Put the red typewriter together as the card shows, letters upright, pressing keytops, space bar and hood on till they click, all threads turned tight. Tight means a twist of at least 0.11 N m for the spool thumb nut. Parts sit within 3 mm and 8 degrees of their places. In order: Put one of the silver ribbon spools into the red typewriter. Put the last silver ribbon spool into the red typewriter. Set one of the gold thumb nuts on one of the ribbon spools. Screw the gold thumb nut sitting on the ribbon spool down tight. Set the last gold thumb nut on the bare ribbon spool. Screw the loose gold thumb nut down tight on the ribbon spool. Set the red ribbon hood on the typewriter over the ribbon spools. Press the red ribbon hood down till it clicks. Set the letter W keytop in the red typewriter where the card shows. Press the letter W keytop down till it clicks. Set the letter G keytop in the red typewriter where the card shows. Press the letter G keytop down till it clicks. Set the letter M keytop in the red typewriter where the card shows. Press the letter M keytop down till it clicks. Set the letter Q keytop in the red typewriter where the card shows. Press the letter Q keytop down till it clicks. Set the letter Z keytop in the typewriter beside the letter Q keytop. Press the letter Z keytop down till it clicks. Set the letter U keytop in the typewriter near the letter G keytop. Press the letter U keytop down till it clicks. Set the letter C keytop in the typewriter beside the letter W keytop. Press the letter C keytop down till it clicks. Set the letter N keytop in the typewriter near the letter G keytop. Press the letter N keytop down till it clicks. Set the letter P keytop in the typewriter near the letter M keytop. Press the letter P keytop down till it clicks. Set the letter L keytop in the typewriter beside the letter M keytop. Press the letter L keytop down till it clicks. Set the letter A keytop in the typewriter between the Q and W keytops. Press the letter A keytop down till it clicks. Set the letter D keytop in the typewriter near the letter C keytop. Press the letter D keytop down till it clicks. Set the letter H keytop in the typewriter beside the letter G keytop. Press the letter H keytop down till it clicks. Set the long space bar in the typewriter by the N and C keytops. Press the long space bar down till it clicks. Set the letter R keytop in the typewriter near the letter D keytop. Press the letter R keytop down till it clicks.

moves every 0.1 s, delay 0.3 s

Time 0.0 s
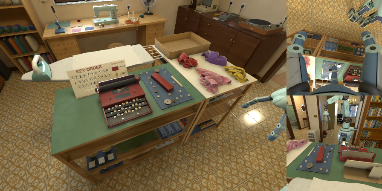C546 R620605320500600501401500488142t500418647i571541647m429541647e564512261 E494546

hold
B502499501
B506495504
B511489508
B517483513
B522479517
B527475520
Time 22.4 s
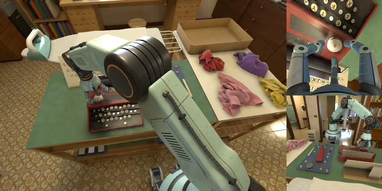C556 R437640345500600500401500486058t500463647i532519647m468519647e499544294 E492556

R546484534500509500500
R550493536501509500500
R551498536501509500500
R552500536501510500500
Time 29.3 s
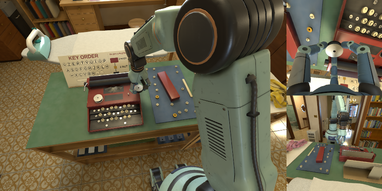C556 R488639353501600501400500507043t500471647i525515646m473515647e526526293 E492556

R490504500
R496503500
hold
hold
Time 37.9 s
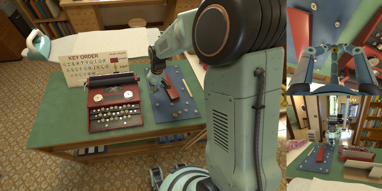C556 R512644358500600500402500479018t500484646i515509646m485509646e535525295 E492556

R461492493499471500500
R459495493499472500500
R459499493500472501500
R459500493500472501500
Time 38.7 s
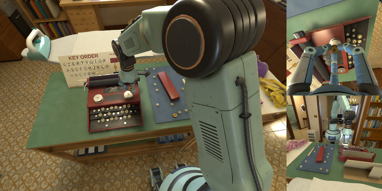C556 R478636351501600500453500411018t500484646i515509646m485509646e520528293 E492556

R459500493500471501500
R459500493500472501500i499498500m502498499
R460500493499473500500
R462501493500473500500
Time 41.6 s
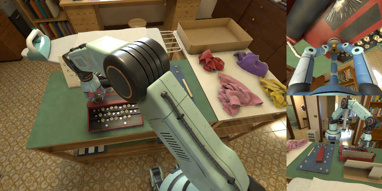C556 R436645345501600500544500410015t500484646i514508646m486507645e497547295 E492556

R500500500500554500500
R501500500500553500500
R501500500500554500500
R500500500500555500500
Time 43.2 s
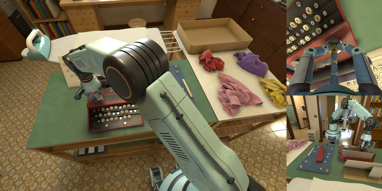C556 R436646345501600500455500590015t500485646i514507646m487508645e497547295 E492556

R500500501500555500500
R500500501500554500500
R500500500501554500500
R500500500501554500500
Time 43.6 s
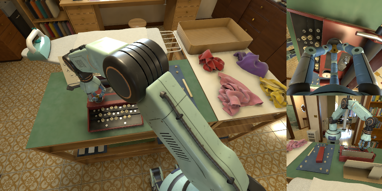C556 R436646345501600500535500594015t500485646i514508646m486507645e497547295 E492556

R500500501501554500500
R500500501500554500500
R500500500500552500500
R500500500501544500500
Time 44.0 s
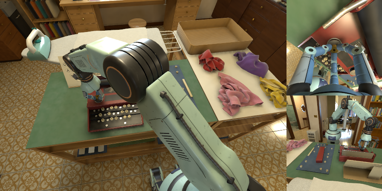C556 R436646345500600500593500538015t500485646i514508645m486507645e497547295 E492556

R500500500501532500500
R501500501500518500500
hold
hold
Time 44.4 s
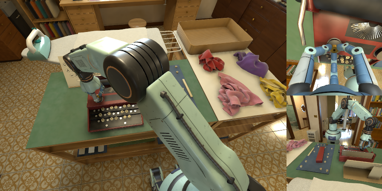C556 R436646345500600500595500469015t500485646i514508645m486507645e497547295 E492556

R500500500500499500500t500512495i487492493m514492493
R500500500500498500500t500504498i496497498m505497498
R501500501500496500500t500499500i501500500m499500500
R501500500500492499500t500497500i503501500m497501500
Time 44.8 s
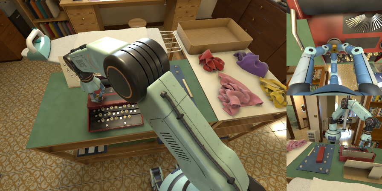C556 R436646345500600500591500459015t500485646i514508645m486507645e497547295 E492556

R500501500500473499500t500497500i503502500m497502500
R500501500500453500500
R500500500499444500500m499501500
R500500500499443500500t500499500
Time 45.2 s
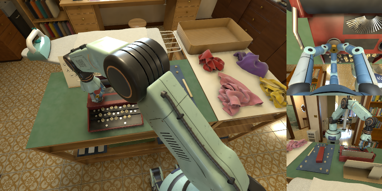C556 R436646345500600500596500470020t500482646i516509646m483508646e497547295 E492556

R500500500500442500500t500498500i501500500m499501500
R500500500500442501500i502501500
R500500500499442500500t500498500m499502500
R500500500499442500500
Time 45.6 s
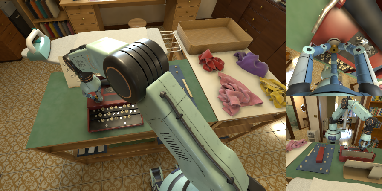C556 R436646345500600500586500551024t500480646i517510646m482509646e497547295 E492556

R500500500500442500500
R500500500500442500500
R500500500499442500500
R500500500499442500500
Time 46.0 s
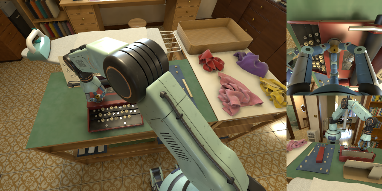C556 R436646345500600500515500599028t500478646i519511646m481511646e497547295 E492556

R500501500500443500500i500500501
R500500500500442500500
R500500500499442500500
R500500500499442500500
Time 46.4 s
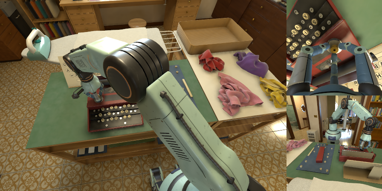C556 R436646345500600500434500575028t500478646i519511646m481511646e497547295 E492556

R500500500500442500500
R500500500500443500500
R500500500500442500500
R500501500500441500500
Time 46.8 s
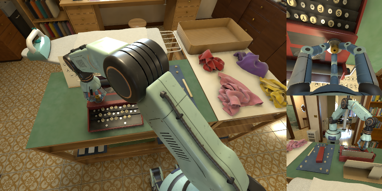C556 R436646345500600500400500497028t500478646i519511647m481511646e497547295 E492556

R500501500499441500500
R500500500499442500500i501500500
R500500500500443500500
R500500500500442500500
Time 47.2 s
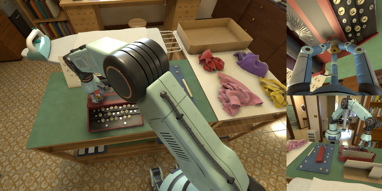C556 R436646345500600500440500420028t500478646i519511647m481511646e497547295 E492556

R500500500500442500500
R500501500500446501500
R500500500500466501500
R500500500500489500500
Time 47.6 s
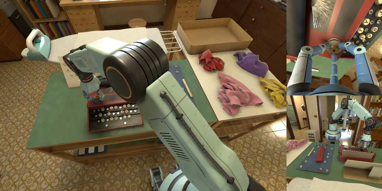C556 R436646345501600500522500403029t500478646i519511647m481511646e497547295 E492556

hold
hold
R500501500500501500500t500504500i496498500m503498500
R500501500500502500500
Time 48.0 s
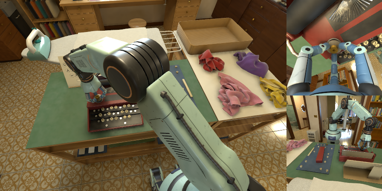C556 R436646345500600500560500420028t500478646i519511647m481511646e497547295 E492556

R500501500500503500500t500504500i496498500m503498500
R500501500500504500500t500504500i496498500m504498500
R500501500500510500500t500501500i499499500m501500500
R500501500500519500500t500506497i492495496m507496496
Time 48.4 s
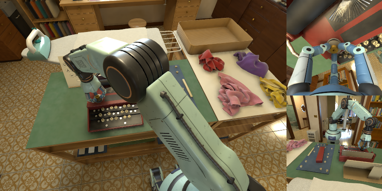C556 R436646345500600500558500419022t500481646i516509646m483510646e497547295 E492556

R500501500500531500500t500511494i485492491m514491491
R500500500500544500500t500515493i480490488m518488489
R500500500500551500500i481491489
R500500500500554500500t500513493m516489490
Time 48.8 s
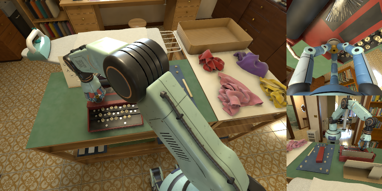C556 R436646345500600500539500408017t500483646i514507646m486509646e497547295 E492556

R500500501500554500500
R500500501500554500500
R500499500500554500500
R500499500500554500500
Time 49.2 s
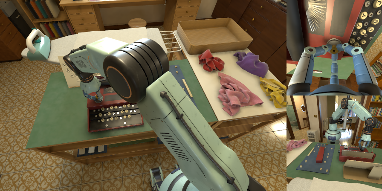C556 R436646345500600500464500407015t500485645i513508645m487509645e497547295 E492556

R500499501500554500500
R500499501501554500500
R500499501501554499500m515487490
R500499500500554500500
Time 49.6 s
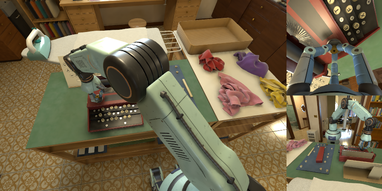C556 R436646345500600500407500463015t500485645i513508645m487509645e497547295 E492556

R500500500500554500500
R501499500500555500500
R501499500500554500500
R501500500500553500500
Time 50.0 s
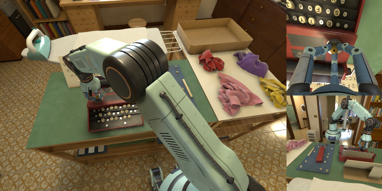C556 R436646345500600500409500542015t500484645i513507645m487508645e497547295 E492556

R501499500500553500500
R501499500500554500500
R500500500500555499500
R500500499500554499500
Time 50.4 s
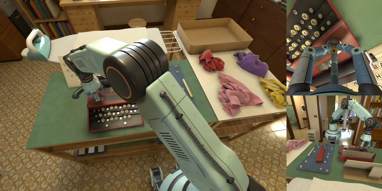C556 R436646345500600500469500595015t500484645i513507645m487508645e497547295 E492556

R500499499501554500500
R500500499501555500500
R500500499500555500500
R500499499500554500500
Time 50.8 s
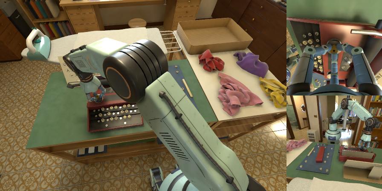C556 R436646345500600499548500588015t500484645i513507645m486508645e497547295 E492556

R500499499500553500500
R500500499500554500500
R499500499500547499500
R499499499500534499500
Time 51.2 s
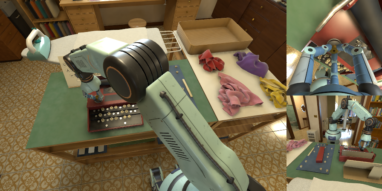C556 R436646345500600500597500524015t500484645i513508645m486508645e497547295 E492556

R499500500500521500500m515487490
R499500500500509500500
hold
hold
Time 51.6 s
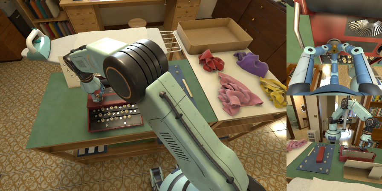C556 R436646345500600499593500463015t500484645i513508645m487508645e497547295 E492556

R499500500500499500500t500510495i486493492m512490492
R499500500500498500500t500503499i495498498m504496498
R499500500500497500500t500499500i501500500m499500500
R499500499500492500500t500497500i503501500m497501500
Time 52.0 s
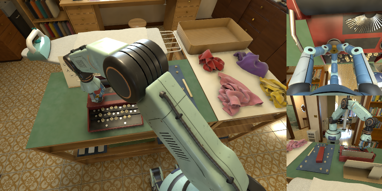C556 R436646345500600499591500460015t500484645i513508645m486508645e497548295 E492556

R499500499500473500500t500497500m498501500
R500500500500453500500
R500500501499444500500
R500500500499442500500i501501500m499501500
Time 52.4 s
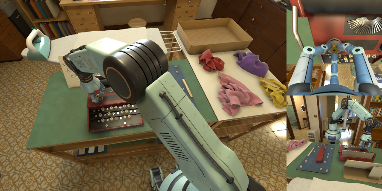C556 R436646345500600500598500479021t500481645i516510646m484509646e497547295 E492556

R500500500500442501500m499501500
R500500500500442501500i501501500
R501500500499443500500t500499500i501501500m499500500
R501500500499442500500t500498501i502501501m498500501
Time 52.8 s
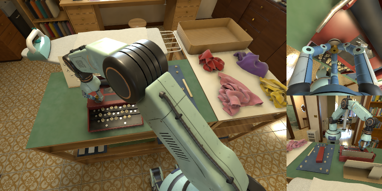C556 R436646345500600500579500561023t500481645i517510646m483510646e497547295 E492556

R500500500500442500500t500498501m498501501
R500500500500443500500t500498501
R500500500500441500500
R500500500499441500500i502500500
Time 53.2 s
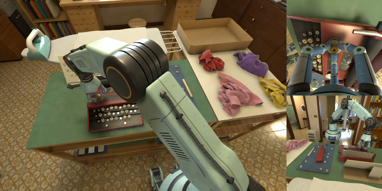C556 R436646345500600500505500600026t500479646i518511646m482511646e497547295 E492556

R500500500499443500500
R500500500500442500500i501500500
R500500500500441500500
R500500500499441500500
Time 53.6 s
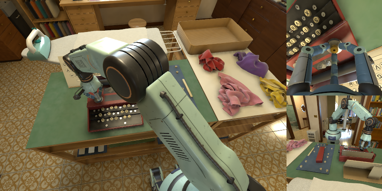C556 R436646345500600500426500568028t500478647i520511646m481511647e497547295 E492556

R500500500499443500500
R500500500500443500500
R500500500500443500500
R500500500500442500500
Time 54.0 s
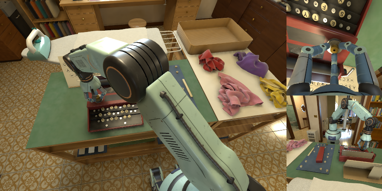C556 R436646345500600499401500485028t500478647i520511646m481511647e497547295 E492556

R500500500499441500500
R500500500499442500500
R500500500500443501500
R500500500500443501500
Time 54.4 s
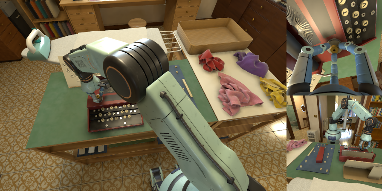C556 R436646345500600499449500414028t500478647i520511646m481511647e497547295 E492556

R500500499500442500500
R500500500500445500500
R500500500500467500500
R500500500500489500500
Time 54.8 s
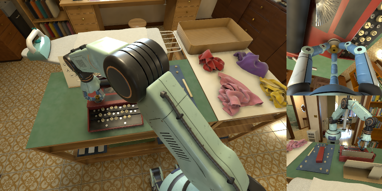C556 R436646345500600500533500406028t500478647i520511646m481511647e497547295 E492556

hold
hold
Rt500505500i496498500m504497500
R500500500500501500500
